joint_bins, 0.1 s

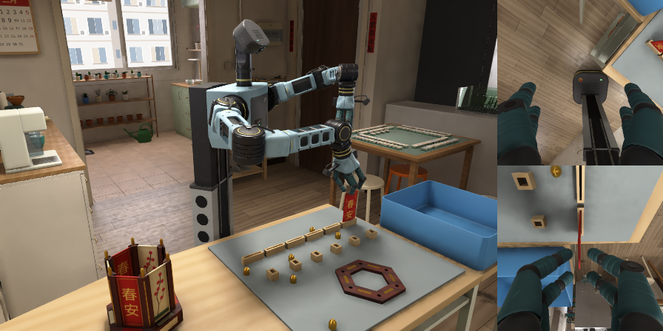R joints 76 56 -79 110 -97 69 89, 501 -156 155, 22 30 -93, -81 59 0, 18, tips 18 -17 131, 19 17 131, -19 17 131, -19 -17 131. L joints 109 41 -90 107 -73 98 -23, 430 130 291, 0 0 -100, 0 -100 0, 112, tips 19 66 131, 19 -66 131, -19 -66 131, -19 66 131. Torso joints 754. Base. Camera 606 -1351 620, -35 88 -32, 93 37 -1

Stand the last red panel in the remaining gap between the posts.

126 128 127 127 126 125 128 42 128 128 128 128 128 128 128 128 128 128 128 128 128 128 128 128 128 128 128 255 128 128 128 128 128 128 128 128 128 128 128 128 128 128 128 128
